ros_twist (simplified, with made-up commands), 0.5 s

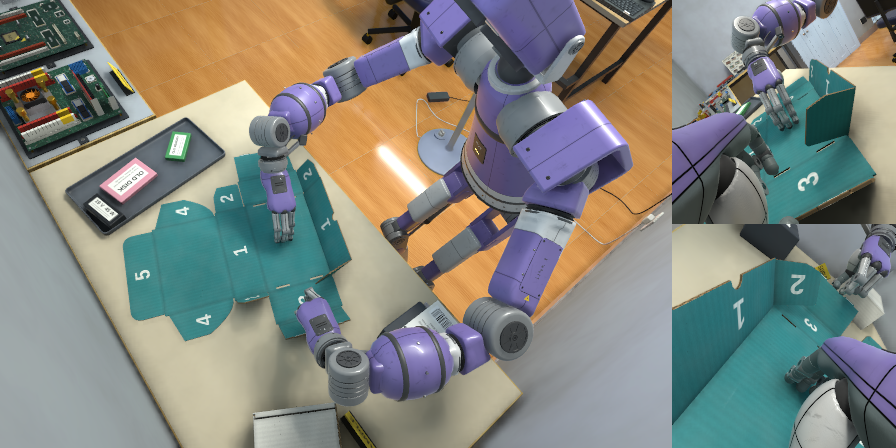R 510 -55 14, 10 3 -99, 3 100 3, 96, tips 15 -14 121, 21 106 124, 4 106 125, -13 107 122. L 525 229 60, 2 -25 -97, -6 97 -25, 26, tips 16 -19 106, 16 -77 107, 6 -44 74, -10 -40 66. Base. Camera 667 467 960, -26 -42 -87, -93 35 10

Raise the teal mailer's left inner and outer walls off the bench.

right_twist: {linear: {x: 0.000, y: 0.000, z: 0.000}, angular: {x: 0.00, y: 0.00, z: 0.00}}
right_gripper: {position: 0.090}
right_thumb: {thumb_x: 0.000, thumb_y: 0.000, thumb_z: 0.000}
right_index: {index_x: 0.000, index_y: 0.000, index_z: 0.000}
right_middle: {middle_x: 0.000, middle_y: 0.000, middle_z: 0.000}
right_ring: {ring_x: 0.000, ring_y: 0.000, ring_z: 0.000}
left_twist: {linear: {x: -0.001, y: 0.047, z: 0.022}, angular: {x: 0.03, y: 0.00, z: -0.08}}
left_gripper: {position: 0.028}
left_thumb: {thumb_x: -0.004, thumb_y: 0.006, thumb_z: 0.001}
left_index: {index_x: 0.000, index_y: 0.000, index_z: 0.000}
left_middle: {middle_x: 0.000, middle_y: 0.000, middle_z: 0.000}
left_ring: {ring_x: 0.000, ring_y: 0.000, ring_z: 0.000}
cmd_vel: {linear: {x: 0.000, y: 0.000}, angular: {z: 0.000}}
